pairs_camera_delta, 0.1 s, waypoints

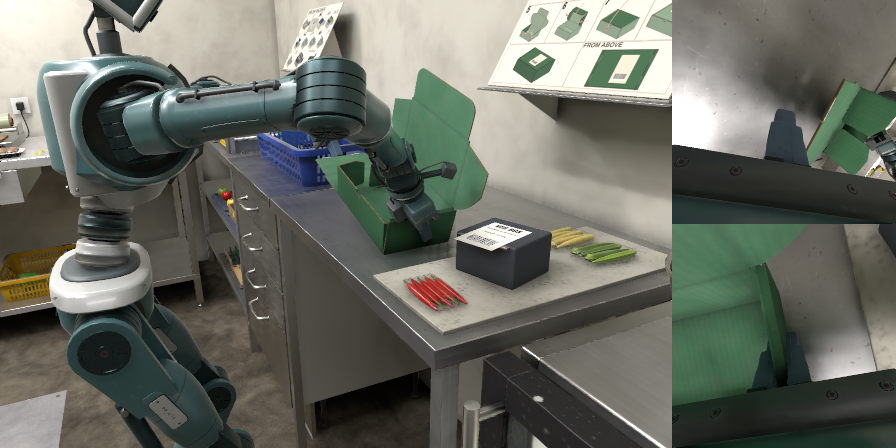R 178 17 1047, 36 64 68, 39 56 -73, 8. L 12 -163 1383, 37 91 -19, 43 -34 -84, 0. Base. Camera 402, -4 -94 -33

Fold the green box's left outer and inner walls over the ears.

R: position x=+1 y=+6 z=-1 rotation rx=-0.3 ry=+0.1 rz=+0.3 grip=-4 | L: position x=+15 y=+36 z=-22 rotation rx=-1.7 ry=+0.8 rz=-0.4 | base forward=+0 left=+0 turn_left=+0.0
